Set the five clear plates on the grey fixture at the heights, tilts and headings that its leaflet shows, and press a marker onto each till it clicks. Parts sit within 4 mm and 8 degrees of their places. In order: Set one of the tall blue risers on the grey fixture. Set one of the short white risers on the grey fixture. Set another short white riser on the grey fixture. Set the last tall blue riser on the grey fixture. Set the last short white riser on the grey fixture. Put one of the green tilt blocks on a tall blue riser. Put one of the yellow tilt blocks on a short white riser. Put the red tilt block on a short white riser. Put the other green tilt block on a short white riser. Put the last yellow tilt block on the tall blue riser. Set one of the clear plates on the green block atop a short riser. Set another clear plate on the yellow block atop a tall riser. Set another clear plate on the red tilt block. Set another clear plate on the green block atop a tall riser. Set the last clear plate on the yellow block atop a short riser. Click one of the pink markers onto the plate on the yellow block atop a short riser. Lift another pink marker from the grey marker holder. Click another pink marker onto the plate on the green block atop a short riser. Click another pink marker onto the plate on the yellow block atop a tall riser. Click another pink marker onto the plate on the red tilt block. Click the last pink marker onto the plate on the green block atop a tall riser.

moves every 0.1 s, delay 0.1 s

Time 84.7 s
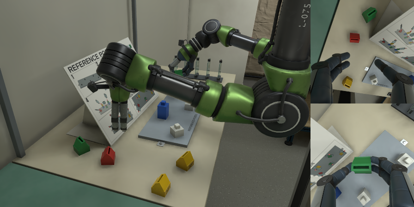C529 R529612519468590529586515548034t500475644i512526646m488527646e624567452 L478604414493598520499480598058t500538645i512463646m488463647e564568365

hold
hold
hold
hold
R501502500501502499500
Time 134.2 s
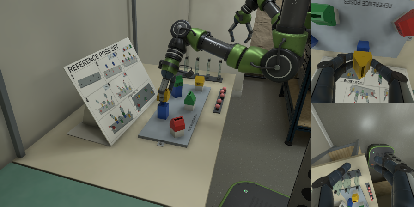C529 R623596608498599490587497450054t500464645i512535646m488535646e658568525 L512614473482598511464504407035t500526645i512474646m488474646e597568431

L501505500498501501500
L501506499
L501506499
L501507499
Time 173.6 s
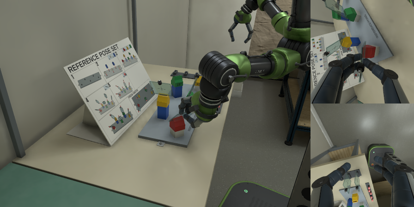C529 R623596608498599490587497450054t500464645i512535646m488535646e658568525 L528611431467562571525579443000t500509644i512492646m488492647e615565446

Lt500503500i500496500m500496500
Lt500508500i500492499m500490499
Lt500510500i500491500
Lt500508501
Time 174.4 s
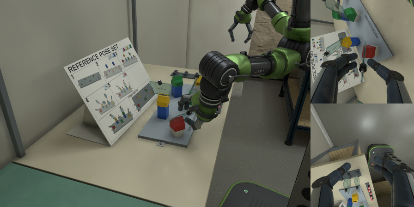C529 R623596608498599490587497450054t500464645i512535646m488535646e658568525 L528611431467562572525579443023t500521646i512481646m488481646e615565446

L509476481499501501500
L512466478498502501500
L507458491498504502500t500498499i500501500m500501500
L499454516498508503500t500493498i500505499m500504499
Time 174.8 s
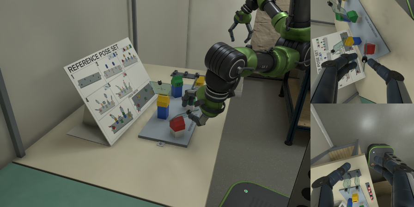C529 R623596608498599490587497450054t500464645i512535646m488535646e658568525 L531600425468563571522578441023t500521646i512481646m488481646e613565447

L491460542499511503500t500497499i500501500m500501500
L485473562502512501500t500493498i500505499m500505499
L484485572504510499500t500500501i500501500m500500501
L486492577505507496500t500503501i500499501m500499501
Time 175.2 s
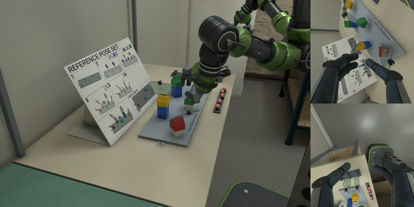C529 R623596608498599490587497450054t500464645i512535646m488535646e658568525 L528590439474563574514578439014t500515644i512484646m488484646e615565444

L492495579505504495500i500498501
L498497579505500493500t500503501
L503498578504497493500
L507498576503494492500
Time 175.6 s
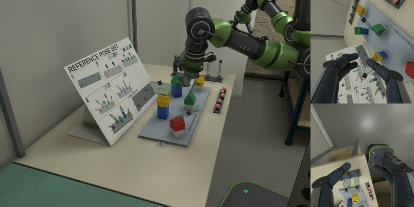C529 R623596608498599490587497450054t500464645i512535646m488535646e658568525 L526588469482561577519579442019t500519645i512483647m488483647e615566432

L510498574502492492500
L512499573501490491500
L516502572500489491500
L520504570499488490500
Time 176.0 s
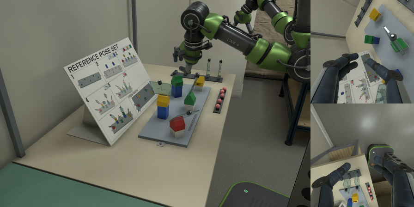C529 R623596608498599490587497450054t500464645i512535646m488535646e658568525 L529588491480562576530578445019t500519646i512483647m488483647e611566427

L525507568499488489500
L529509567498487488500
L532511566497486487500
L535512565496486486500
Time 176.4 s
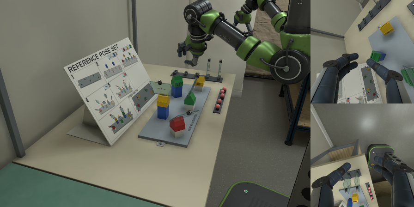C529 R623596608498599490587497450054t500464645i512535646m488535646e658568525 L537591514477567571547571448019t500519646i512483647m488483647e602568426

L537513565495486485500
L538513565493486485500
L539513566491485484500
L540512566490485483500
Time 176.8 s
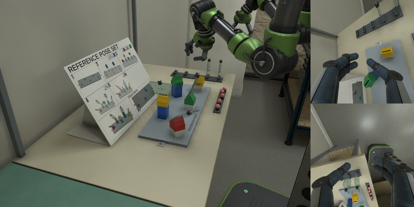C529 R623596608498599490587497450054t500464645i512535646m488535646e658568525 L551596538477577560568557454019t500519646i512483647m488483647e590568440

L540511567487485483500
L541511566485486483500
L539511564482487482500
L537511559479489482500
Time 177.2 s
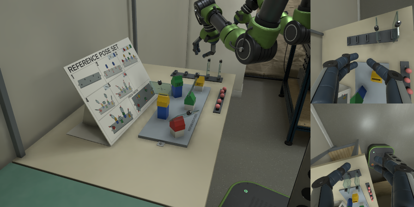C529 R623596608498599490587497450054t500464645i512535646m488535646e658568525 L563599558482588545583538458019t500519646i512483647m488483647e586565457

L533512551478491483500
L528514541478492484500
L521515529481493487500
L513514517485495490500
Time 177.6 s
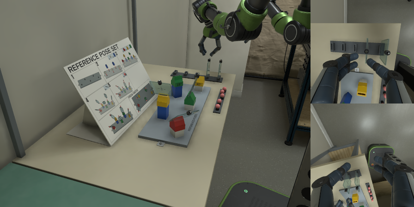C529 R623597608498599490587497450054t500464645i512535646m488535646e658568525 L574605574496598520592511462019t500519646i512483647m488483647e581553483

L507510508491497493500
L504506502
hold
L501500499500500500500
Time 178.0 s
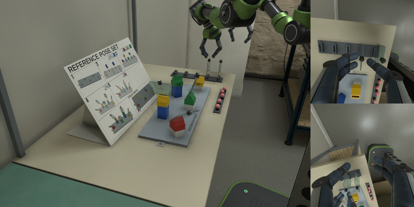C529 R623597608498599490587497450054t500464645i512535646m488535646e658568525 L577608577503600509593500464019t500519646i512483647m488483647e579543495

hold
hold
L499511498
L499523497
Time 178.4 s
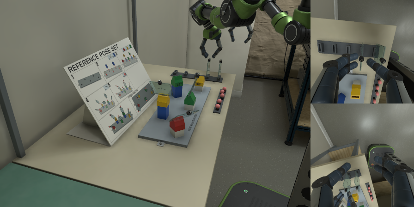C529 R623597608498599490587497450054t500464645i512535646m488535646e658568525 L577608578503600508593500464019t500519646i512483647m488483647e579543495

L499531496
L499530497
L500520498
L500510498
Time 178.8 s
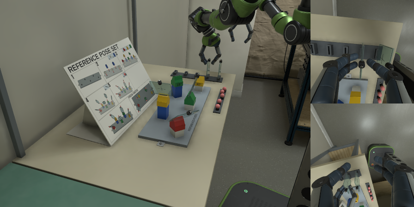C529 R623596608498599490587497450054t500464645i512535646m488535646e658568525 L576618577503600508593500464019t500519646i512483647m488483647e579542497

hold
Lt500495500i500504500m500504500
Li500505500m500505500
Lt500495500i500505500m500505500
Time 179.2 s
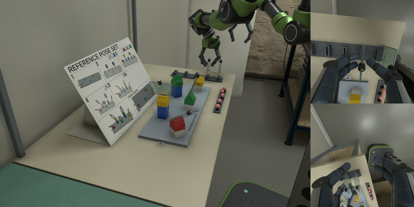C529 R623596608498599490587497450054t500464645i512535646m488535646e658568525 L576620577503600508593500464016t500517646i512484647m488484647e578541497

Lt500494500i500505500m500505500
Lt500495500i500505500m500505500
Lt500494500i500505500m500505500
Lt500494500i500505500m500505500
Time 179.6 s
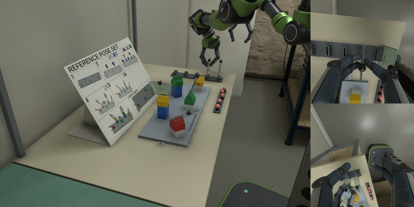C529 R623597608498599490587497450054t500464645i512535646m488535646e658568525 L576620577503600509593500464004t500511646i512490647m488490647e578541497

Lt500499500i500501500m500501500
Lt500488493i500510495m500510495
Lt500477486i500519490m500519490
Lt500470479i500525486m500525486
Lt500471481m500524487
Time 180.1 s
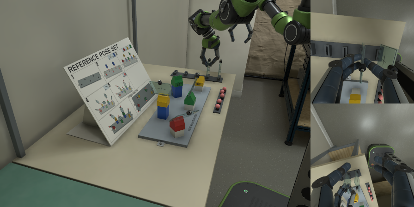C529 R623597608498599490587497450054t500464645i512535646m488535646e658568525 L576620577503600508593500464000t500508645i512492647m488492646e578541497

hold
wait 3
L501498498
hold
hold
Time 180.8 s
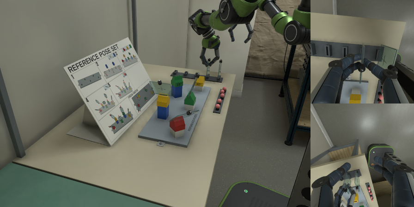C529 R623597608498599490587497450054t500464645i512535646m488535646e658568525 L576620577503600509593501464000t500507644i512492646m488492646e578541497

hold
L501490498
L500481498500499500500
L498474496499493501500
L495473493497486503500
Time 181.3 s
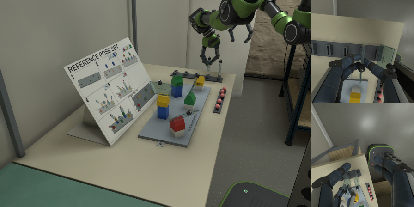C529 R623597608498599490587497450054t500464645i512535646m488535646e658568525 L576617577503600509594501465000t500507644i512492646m488492646e579542496

L489472488496477505500
L484472483495470507500
L478473477495465508500
L474475473495463509500
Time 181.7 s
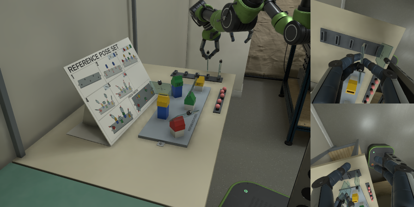C529 R623597608498599490587497450054t500464645i512535646m488535646e658568525 L573608574496600505599505486000t500507644i512492646m488492646e580548490

L472477470495462509500t500473483i500525486m500525486
L470478468495461510500
L469480466496461510500
L468481465496461510500
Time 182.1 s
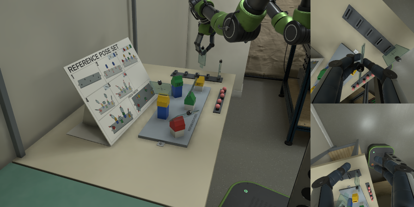C529 R623596608498599490587497450054t500464645i512535646m488535646e658568525 L563600565485599494594516529000t500507644i512492646m488492646e580554481

L467482464497460509500
L467483464497460509500
L467484463497460510500
L467485463497460510500
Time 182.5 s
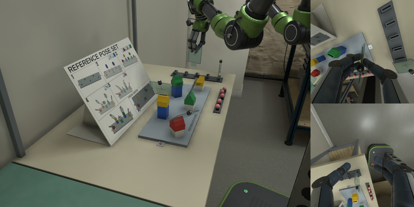C529 R623596608498599490587497450054t500464645i512535646m488535646e658568525 L552594553480596483569526567000t500507644i512492646m488492646e580558473

L467486463498459510500
L468488463498459510500
L470491463498459510500
L471494464498459510500
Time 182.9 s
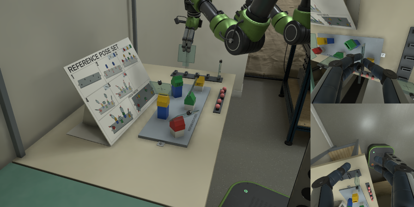C529 R623597608498599490587497450054t500464645i512535646m488535646e658568525 L540590541481594470528534590000t500507644i512492646m488492646e579560467

L475499467498460510500
L479505471499462509500
L485508477499469508500
L490509483499477506500
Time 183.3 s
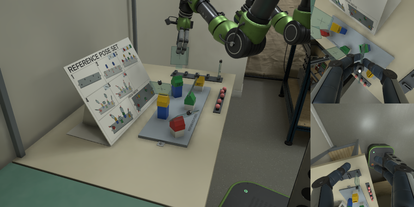C529 R623596608498599490587497450054t500464645i512535646m488535646e658568525 L531589530488591461480536591000t500507644i512492646m488492646e579562463

L496506490499486504500
hold
hold
L501500499500500501500
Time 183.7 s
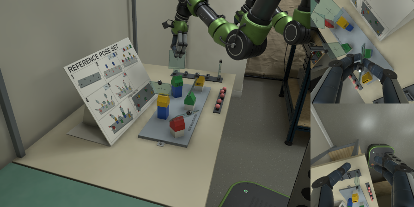C529 R623596608498599490587497450054t500464645i512535646m488535646e658568525 L529591526491590458459535584000t500507644i512492646m488492646e579562462

hold
hold
L500502498
L500504497500501500500
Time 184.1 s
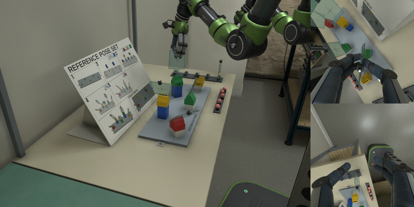C529 R623596608498599490587497450054t500464645i512535646m488535646e658568525 L529592526491590458459535584000t500507644i512492646m488492646e579562462

L500505497
L501505497t500474484i500525485
L502505498
L503505498
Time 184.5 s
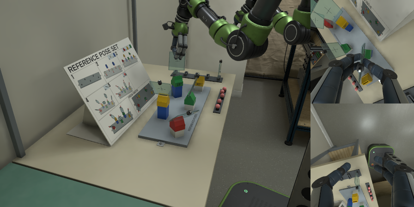C529 R623596608498599490587497450054t500464645i512535646m488535646e658568525 L529593526490590458460535585000t500507644i512492646m488492646e580563461

L503504499501499498500
L502503498502499496500
L498502497504498492500
L493502494505497489500
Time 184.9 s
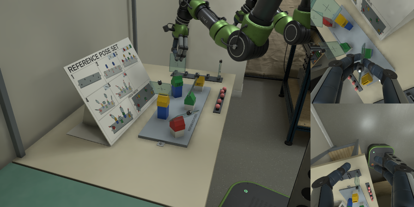C529 R623596608498599490587497450054t500464645i512535646m488535646e658568525 L530595525492591459460535585000t500507644i512492646m488492646e580563460

L492503493505496489500
L493505493504497491500
L496507495
L499508496
